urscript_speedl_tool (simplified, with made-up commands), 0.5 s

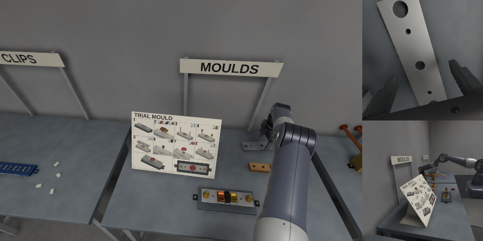R 457 743 602, -1 100 0, 1 0 -100, 80. Base. Camera 796, 0 69 72, 100 0 0

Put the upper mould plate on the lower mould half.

speedl(in_tool([0.006, -0.003, 0.014, 0.00, 0.00, -0.01]), a=5)
rq_move(69)
set_base([0.000, 0.000, 0.000])
